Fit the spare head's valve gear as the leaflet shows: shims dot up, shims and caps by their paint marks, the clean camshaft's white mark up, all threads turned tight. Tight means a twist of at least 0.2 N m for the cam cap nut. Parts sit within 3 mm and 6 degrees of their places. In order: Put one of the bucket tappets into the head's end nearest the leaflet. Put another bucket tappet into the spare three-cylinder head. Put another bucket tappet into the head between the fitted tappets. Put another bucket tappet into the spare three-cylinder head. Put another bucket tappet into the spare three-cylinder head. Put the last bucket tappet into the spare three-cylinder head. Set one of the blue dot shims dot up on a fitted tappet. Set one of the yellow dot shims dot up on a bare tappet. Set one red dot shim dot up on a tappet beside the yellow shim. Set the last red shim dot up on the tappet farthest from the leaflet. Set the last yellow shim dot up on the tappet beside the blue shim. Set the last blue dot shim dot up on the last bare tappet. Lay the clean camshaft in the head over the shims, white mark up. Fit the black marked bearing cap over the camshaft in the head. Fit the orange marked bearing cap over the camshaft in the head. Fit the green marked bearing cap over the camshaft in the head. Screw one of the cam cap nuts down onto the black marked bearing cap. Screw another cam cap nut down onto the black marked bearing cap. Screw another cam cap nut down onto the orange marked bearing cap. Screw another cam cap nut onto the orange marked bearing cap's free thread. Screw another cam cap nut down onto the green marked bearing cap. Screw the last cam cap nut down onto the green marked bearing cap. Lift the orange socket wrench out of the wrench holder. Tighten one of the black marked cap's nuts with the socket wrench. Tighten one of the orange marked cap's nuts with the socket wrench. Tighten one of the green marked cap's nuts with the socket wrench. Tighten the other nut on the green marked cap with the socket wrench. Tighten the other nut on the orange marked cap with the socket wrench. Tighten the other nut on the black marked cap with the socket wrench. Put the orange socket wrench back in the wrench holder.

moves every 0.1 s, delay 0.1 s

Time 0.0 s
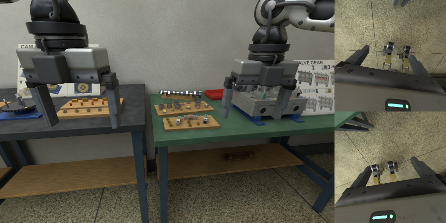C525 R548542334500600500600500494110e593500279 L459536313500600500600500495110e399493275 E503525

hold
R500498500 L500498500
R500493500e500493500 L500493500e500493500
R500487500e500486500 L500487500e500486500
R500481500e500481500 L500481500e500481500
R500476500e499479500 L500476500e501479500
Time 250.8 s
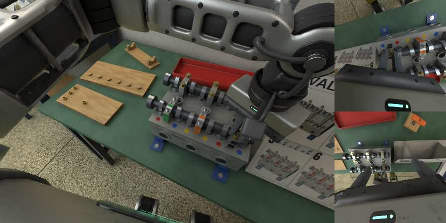C554 R567532326500600500597500475110e601491263 L537579291500600500448500585012e471520319 E514553

L499500500500558500500
L499500500500559500500
L499500500500559500500
L499500500500559500500
L499500501501559500500
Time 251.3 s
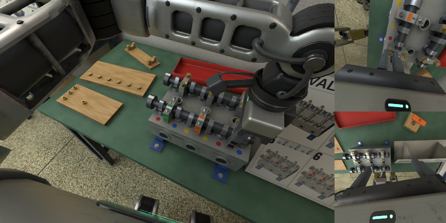C554 R567532326500600500597500475110e600491263 L537579291500600500551500586012e470523319 E514553

L500500501501559500500
L500500501500559500500
L500500501500558500500
L500500501500558500500
L500500501500559500500
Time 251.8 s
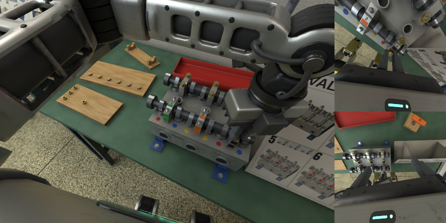C554 R568532326500600500597500475110e601491263 L537579291500600500600500494012e471525320 E514553

L500500501501559500500
L500500501501559500500
L500500501500559500500
L500500500500558500500
L500500500500558500500
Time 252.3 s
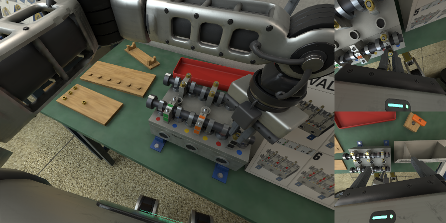C554 R568532326500600500597500475110e601491263 L537579291500600500540500409012e470526320 E514553

L500500500500546500500
L500500500500523500500
L500500500500506500510
L500500500500501500507
hold
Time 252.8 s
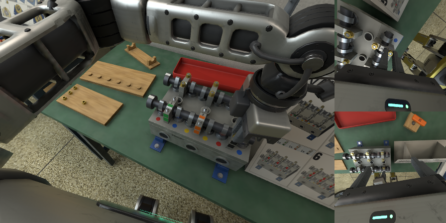C554 R568532326500600500597500475110e601491263 L537579291500600499479499402014e471527320 E514553

hold
L500500500500488500500
L500500500500467500500
L500500500500452500500
L500500500500448500500
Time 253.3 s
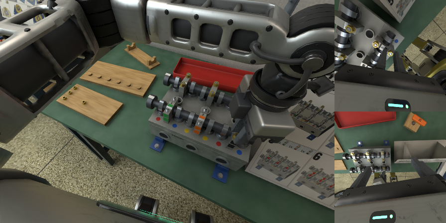C554 R568532326500600500597500475110e601491263 L537579291500600500500500400019e471526320 E514553

L500500500500447500500
L500500500500447500500
L500500500500447500500
L500500500500447500500
L500500500500448500500
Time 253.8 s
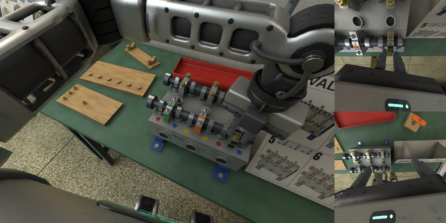C554 R568532326500600500597500475110e601491263 L537579291500600500583500444019e470525320 E514553

L500500500500448500500
L500500500500447500500
L500500500500447500500
L500500500500447500500
L500500500500447500500
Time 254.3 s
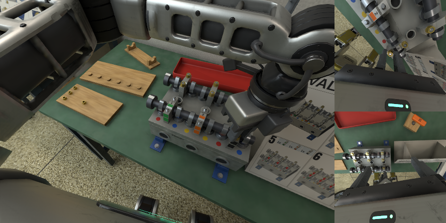C554 R568532326500600500597500475110e601491263 L537579291500600500593500538019e471524319 E514553

L500500500500447500500
L500500500500447500500
L500500500500459499500
L500500500500480499500
L500500500500495500500
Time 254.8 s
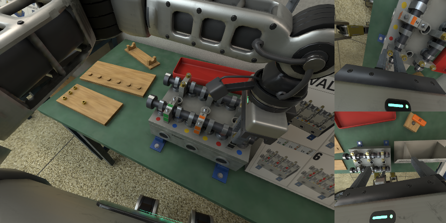C554 R567532326500600500597500475110e601491263 L537579291500600500526500597019e470523319 E514553

hold
hold
L500500500500500500489
hold
hold
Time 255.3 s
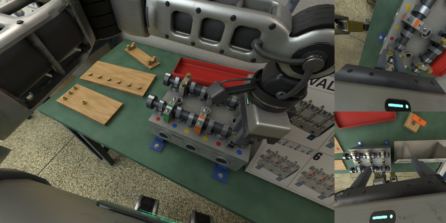C554 R568532326500600500597500475110e601491263 L537579291500600500521500598012e471523319 E514553

hold
L500500500500512500500
L500500500500533500496
L500500500500548500500
L500500500500552500500
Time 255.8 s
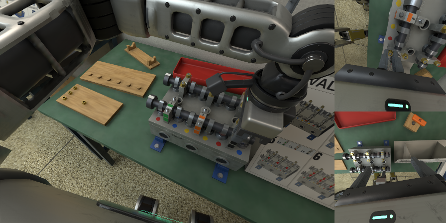C554 R568532326500600500597500475110e601491263 L537579291500600500551500586012e471523319 E514553

L500500500500552500500
L500500500500553500500
L500500500500553500500
L500500500500553500500
L500500500500553500500
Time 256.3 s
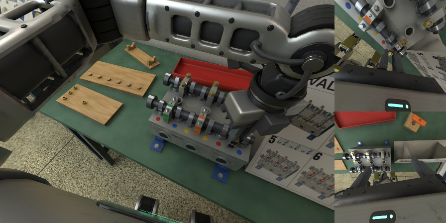C554 R568532326500600500597500475110e601491263 L537579291500600500600500506012e470525319 E514553

L500500500500553500500
L500500500500553500500
L500500500500552500500
L500500500500552500500
L500500500500553500500
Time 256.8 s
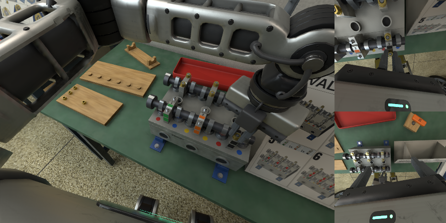C554 R568532326500600500597500475110e601491263 L537579291500600500561500421012e471526320 E514553

L500500500500553500500
L500500500500553500500
L500500500500541500500
L500500500500520500500
hold
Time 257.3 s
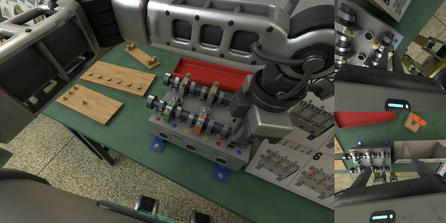C554 R568532326500600500597500475110e601491263 L537579291500600500480500402012e471527320 E514553

L500500500500501500500
hold
hold
L500500500500500500510
L500500500500500500507
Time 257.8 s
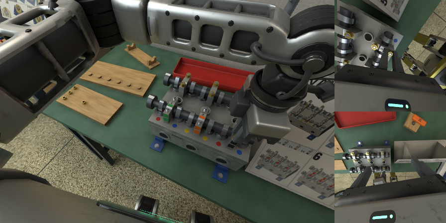C554 R568532326500600500597500475110e601491263 L537579291500600500478500402013e471527319 E514553

hold
hold
L499493501500498500500
L497481501500495500500
L491474503500490500500
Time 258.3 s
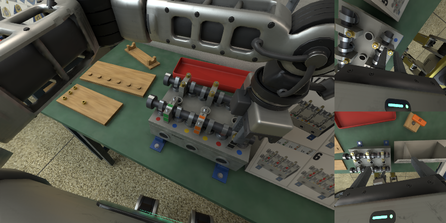C554 R567532326500600500597500475110e600491263 L537577292500600500480500402019e471526319 E514553

L482474505500483500500
L471481509500477500500
L460489513500473500500
L453498516500470500500
L451504517500468500500
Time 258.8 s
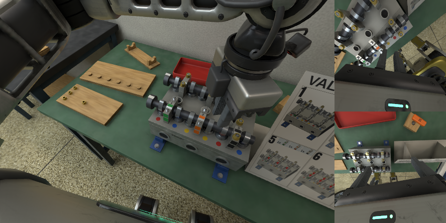C554 R568532326500600500597500475110e601491263 L522567296500600500519500402019e458521323 E514553

L450509516500467500500e445502501
L450512516500467501500e444504497
L450514516499467501500e445507492
L451517516499467500500e444509487
L451517516500467500505
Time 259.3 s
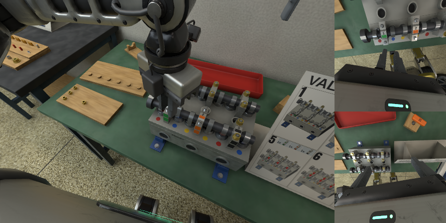C554 R568532326500600500597500475110e601491263 L495573305501600500572499431019e428523322 E514553

L451518516500468501500
L452518516500468501500
L452518517500467500500
L452518518500467500500
L452518518500468501500
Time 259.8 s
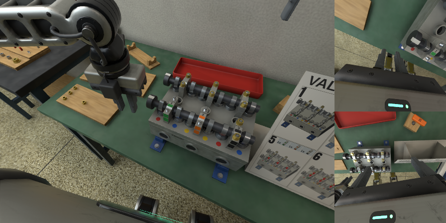C554 R568532326500600500597500475110e601491263 L469582314501600500599499486024e399529309 E514553

L452518519500468501500
L453518521500467500500
L454517522500467500500
L454517523500468501500
L456518526500468501500
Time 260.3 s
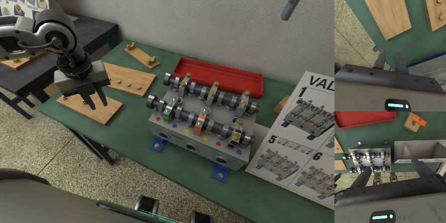C554 R568532326500600500597500475110e601491263 L444592325500600499589500546024e382532291 E514553

L458518529501467500500
L460517531501467500500
L462517533500468500500
L467515530500473500500
L476511523501481501500
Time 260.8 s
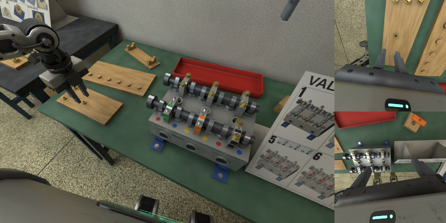C554 R568532326500600500597500475110e601491263 L422602342500600500547500588024e379533285 E514553

L486506514501489501500e502498505
L494502506
L499500502
L500500500
hold
L500505500
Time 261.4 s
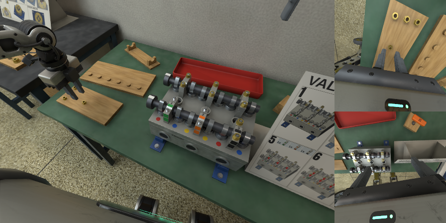C554 R568532326500600500597500475110e601491263 L416604347500600500534500594024e380533287 E514553

L501515500
L501520500
L501517500
L501514500
L500512500500501500500
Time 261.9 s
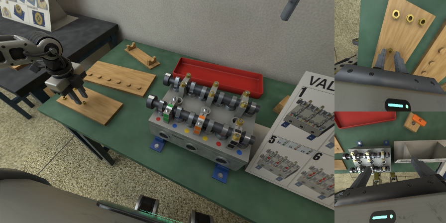C554 R568532326500600500597500475110e601491263 L417612347500600500534500594024e380534288 E514553

L500509500
hold
L500501500
L500500500500500500475
hold
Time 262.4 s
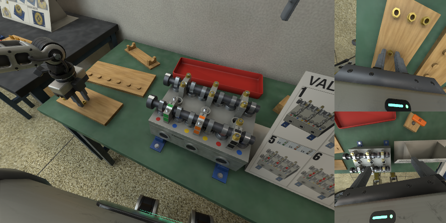C554 R567532326500600500597500475110e601491263 L417615347500600500535500594024e381535289 E514553

hold
hold
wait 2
L501487500500496500500
L503472499500491499500
L510461496500483499500
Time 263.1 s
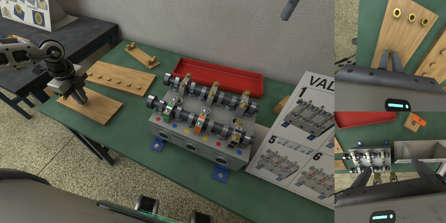C554 R568532326500600500597500475110e601491263 L417611347500600500531500595012e381535288 E514553

L519457493499475500500
L529459491499471500500
L536465488500471500500
L542472486500470500500
L545478485500470500500e512494520
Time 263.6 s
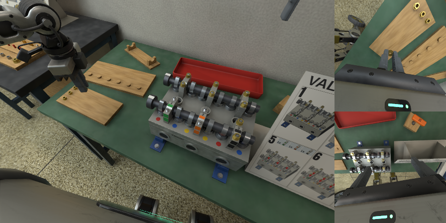C554 R568532326500600500597500475110e601491263 L431590342500600501484499599012e381531289 E514553

L547482485499470500500
L548484484499470499500
L549485483500470499500
L549485484500470500500
L548485484500469500500
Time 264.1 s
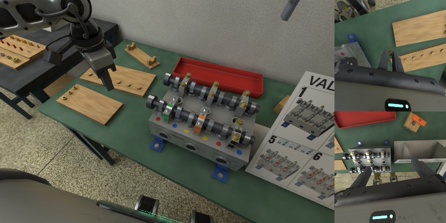C554 R568532326500600500597500475110e601491263 L457581333500600500435500576012e390529301 E514553

L548485484500469499500e534492527
L548486484500470499500e538489526
L549486484500470500500e541489525
L549485484499470500500e542488522
L548485484500470499500
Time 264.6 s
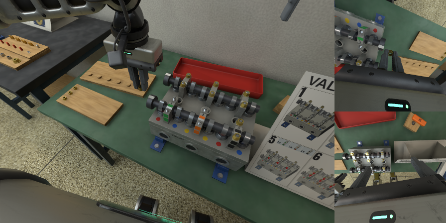C554 R568532326500600500597500475110e601491263 L483573324499600500404499530012e409525315 E514553

L548486484500470499500
L549487483500470500500
L550489484500469500500
L548494484500470499500
L542504486500473499500
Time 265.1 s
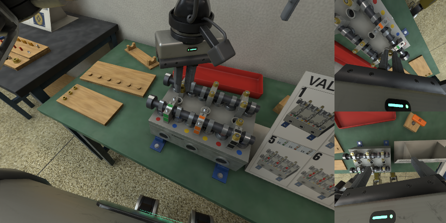C554 R567532326500600500597500475110e600491263 L509566316499600500403499474012e435518323 E514553

L535513488500477499500
L522519493500483500500
L510520497500489500500
L502513499
L500505500500499499500
